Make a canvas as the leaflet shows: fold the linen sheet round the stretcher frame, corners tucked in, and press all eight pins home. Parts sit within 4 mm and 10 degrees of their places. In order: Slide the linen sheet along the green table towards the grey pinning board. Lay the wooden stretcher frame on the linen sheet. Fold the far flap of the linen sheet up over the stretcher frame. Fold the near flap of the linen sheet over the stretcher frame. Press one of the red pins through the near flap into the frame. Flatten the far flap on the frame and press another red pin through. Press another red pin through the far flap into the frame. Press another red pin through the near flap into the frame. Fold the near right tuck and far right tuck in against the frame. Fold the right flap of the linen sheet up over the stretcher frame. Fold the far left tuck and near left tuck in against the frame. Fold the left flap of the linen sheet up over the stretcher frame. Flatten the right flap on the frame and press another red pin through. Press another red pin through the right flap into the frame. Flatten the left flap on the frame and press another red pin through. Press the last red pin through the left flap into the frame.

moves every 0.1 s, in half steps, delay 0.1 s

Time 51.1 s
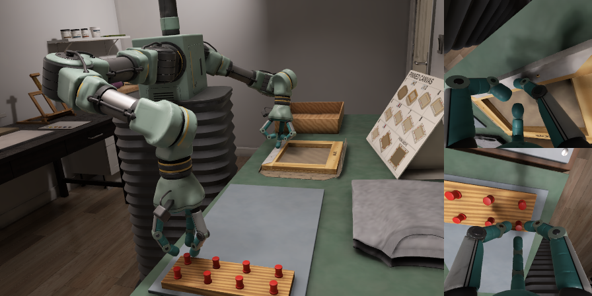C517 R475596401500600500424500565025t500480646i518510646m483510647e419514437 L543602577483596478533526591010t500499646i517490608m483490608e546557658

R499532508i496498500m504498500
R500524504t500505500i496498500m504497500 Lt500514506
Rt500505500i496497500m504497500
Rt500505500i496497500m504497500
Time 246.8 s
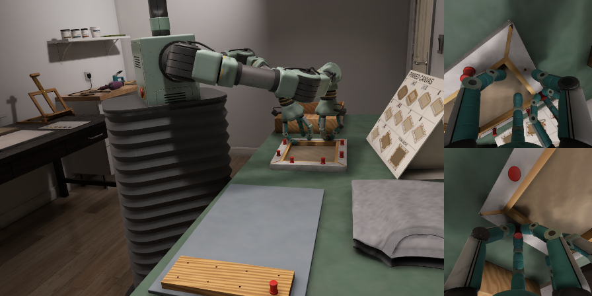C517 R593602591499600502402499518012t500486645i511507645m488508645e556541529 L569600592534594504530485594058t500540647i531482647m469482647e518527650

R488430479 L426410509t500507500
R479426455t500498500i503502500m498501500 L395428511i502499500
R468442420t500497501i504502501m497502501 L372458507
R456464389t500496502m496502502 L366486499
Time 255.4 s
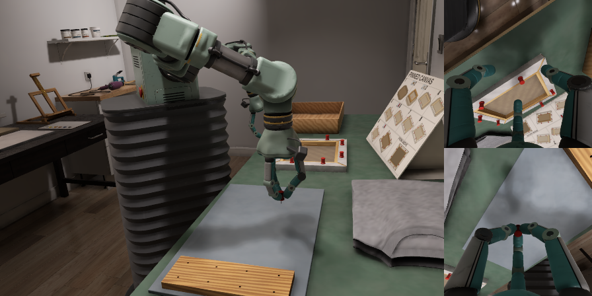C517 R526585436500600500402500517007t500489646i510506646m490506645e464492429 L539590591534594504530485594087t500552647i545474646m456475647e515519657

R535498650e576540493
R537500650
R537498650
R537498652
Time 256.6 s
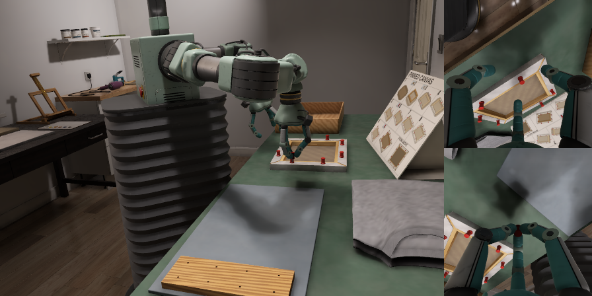C517 R545586507500600500402500517007t500489646i510506646m490506645e520526442 L539590591534594504530485594087t500552647i545474646m456475647e516519657

R535498652e634560631
R537498652e622548636
R537498652
R537498650
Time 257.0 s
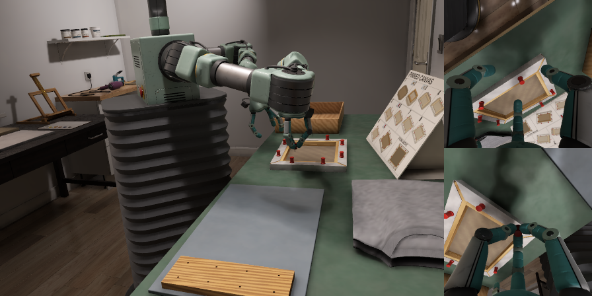C517 R551586530500600500402500518007t500488646i510506645m490506645e539535462 L539590591534594504530485594087t500552647i545474646m456475647e516519657

R535498650
R535498650
R535498652
R535500650
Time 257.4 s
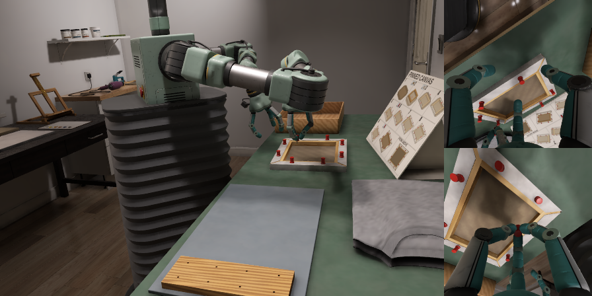C517 R556587550500600500402500517007t500488646i510506645m490506645e549537479 L539590591534594504530485594087t500552647i545474646m456475647e516519657

R537498652
R537500650
R537498652e525486651
R535502648t500512493i486491491m514492491e516480647
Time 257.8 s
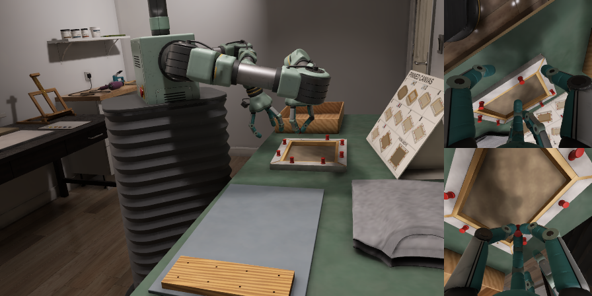C517 R563587576499600500402499517007t500488646i510506645m490506645e558537507 L539590591534594504530485594087t500552647i545474646m456475647e516519657

R532510640t500514493i484490490m516491490e506488640
R529526622t500515491i482489488m518490488
R520542587t500515491i481489487m519489487
R510552549
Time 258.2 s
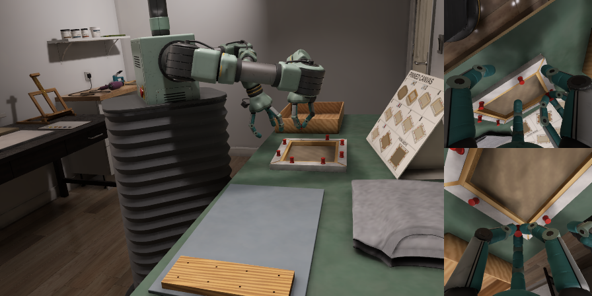C517 R568590596499600500402499517007t500489645i510506645m490506645e558536527 L539590591534594504530485594087t500552647i545474646m456475647e516519657

R503542520i481488487
hold
hold
hold
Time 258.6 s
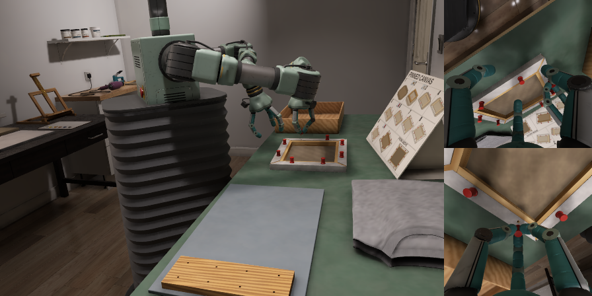C517 R569596599500600500402500517007t500489645i510506645m490506645e557540530 L539590591534594504530485594087t500552647i545474646m456475647e516519657

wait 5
R498498498
hold
R498498498
hold
hold
R498506498
R498514498
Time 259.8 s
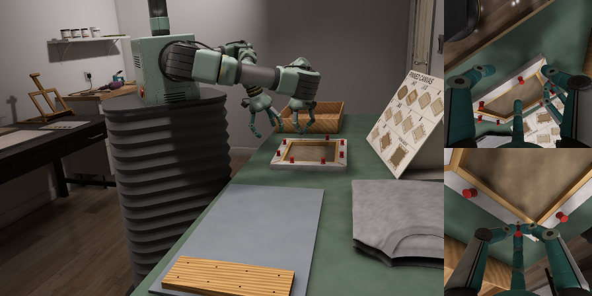C517 R569596599500600500402500517007t500489645i510506645m490506645e557540529 L539590591534594504530485594087t500552647i545474646m456475647e516519657

R498516500
R498514500
R498510500
R498510500
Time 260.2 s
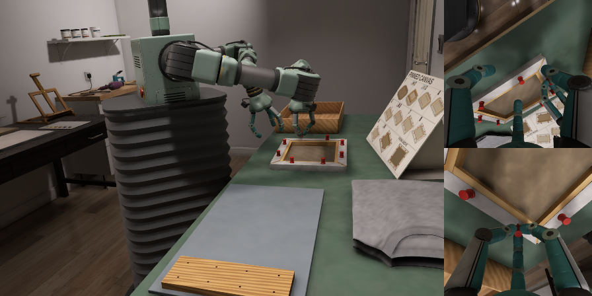C517 R569598599500600500402500517007t500489645i510506645m490506645e556541529 L539590591534594504530485594087t500552647i545474646m456475647e516519657

R498510500
R498512500
hold
hold
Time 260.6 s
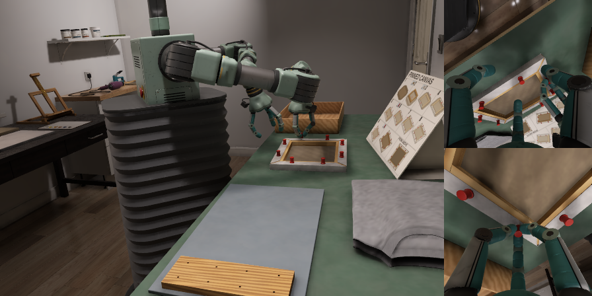C517 R569599599500600500402500517006t500489645i510506645m491506645e556542529 L538590591534594504530485594087t500552647i545474646m456475647e516519657

hold
hold
R496510498t500519489i476485482m524486483
R496514498t500520488i475485480m525486481
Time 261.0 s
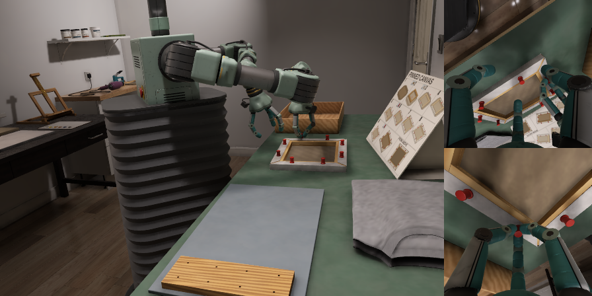C517 R569600599500600500402500517006t500489645i510506645m491506645e556542529 L539590591534594504530485594087t500552647i545474646m456475647e516519657

R496520498
R498522498
R498526498
R498528498
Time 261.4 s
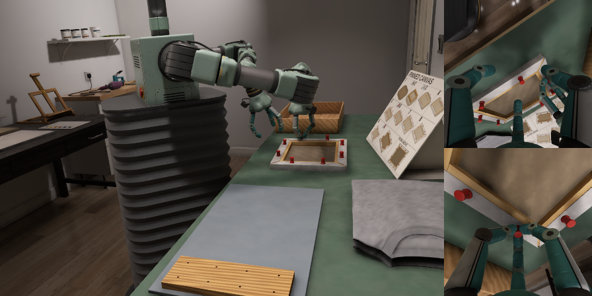C517 R569601599500600501402500517006t500489645i510506645m491506645e556543529 L538589591534594504530485594087t500552647i545474646m456475647e516519657

hold
R498520498
hold
hold
R496510498t500510495i486492492m513492492 L490478507t500508500i507496500m492496500
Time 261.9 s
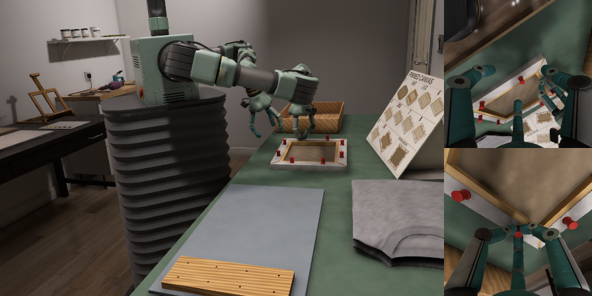C517 R569602599500600501402500517006t500490645i510506645m491506645e556544529 L538589591534594504530485594087t500552647i545474646m456475647e516519657

R496502498t500499500i499500500m500499500 L483454513t500516500i515491500m485491500
R496498498t500498500i501500500m499501500 L469422520t500523500i521488500m479488500e488440525
R496492498t500497500i502501500m498501500 L464404525t500523500i520488500m480488500e484424527
R496474498t500497500i503501500m497502500 L462408525
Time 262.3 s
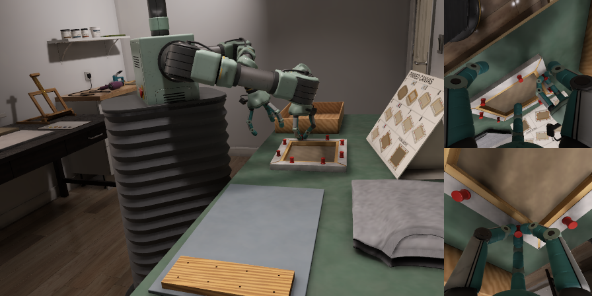C517 R569602599500600500402500517009t500488645i511507645m490507645e556543529 L537585593534594504530485594118t500568647i558467647m442467647e515515659

R496450498t500494500i505503500m495503500 L467424520t500507499
R496420494t500494501i505503501m494503501 L477452512
R493398486t500494501i505503501m494503501 Lt500499500
R492378470t500488501i511506501m489506501 Lt500499500
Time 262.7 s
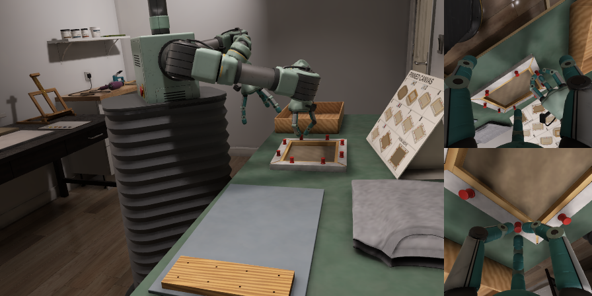C517 R569597599500600500402500517020t500482645i516509645m485509645e557540529 L532572596534594504530485594142t500583647i571459647m429459647e513505662

R487372457t500481501i517510501m483509501
R487384453t500476501i522513501m478512501
R485406459t500474500i524514500m476514500
R490440473t500473500i524514500m475514500
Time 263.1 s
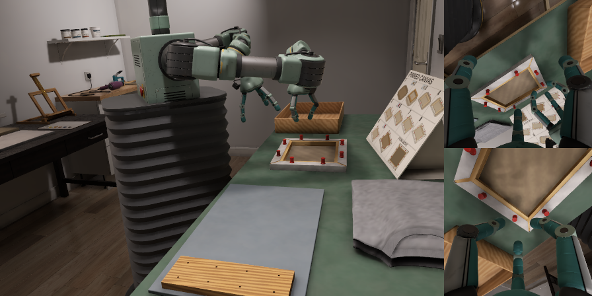C517 R568579594500600500402500517057t500462647i532518647m469518647e560528524 L531571596534594504530485594142t500582647i571459647m429459647e512504663

R493468486t500474499i524514499m475514499
Rt500473499i524514499m476514499
Rt500483500i519511499m482511499
Rt500490500i511506499
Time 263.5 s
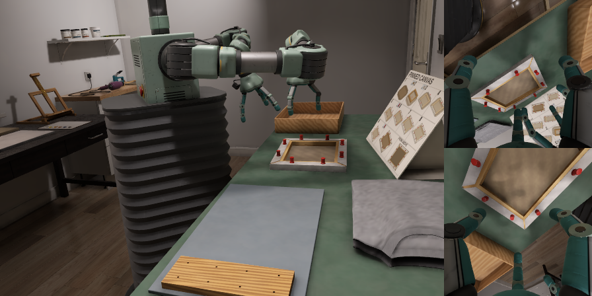C517 R567571590500600500402500517136t500424647i566538647m434538647e560523521 L531571596534594504530485594142t500582647i571459647m429459647e512505663

Rt500494499m496502499
Rt500497499
hold
hold
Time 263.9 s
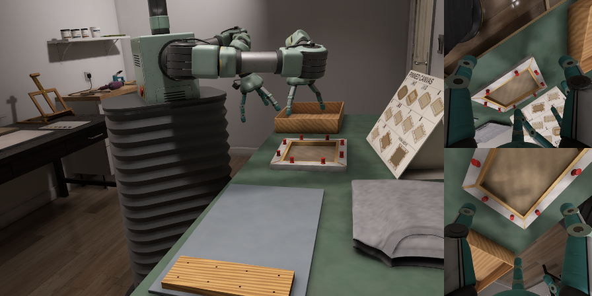C517 R567571590500600500402500517142t500416646i572542646m428542646e560523521 L531571596534594504530485594142t500582647i571459647m429459647e512505662

L498498498
hold
hold
hold
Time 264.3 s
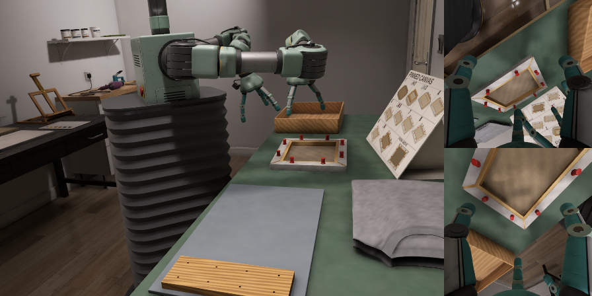C517 R567571590500600500402500517142t500416646i572542646m428542646e560523521 L531571596534594504530485594142t500582647i571459647m429459647e512505662

hold
hold
hold
hold
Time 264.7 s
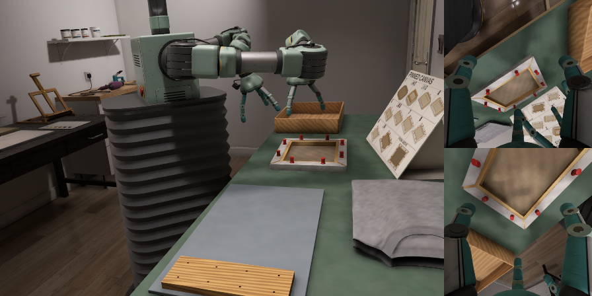C517 R567571590500600500402500517142t500416646i572542646m428542646e560523521 L531571596534594504530485594142t500582647i571459647m429459647e512505662

done
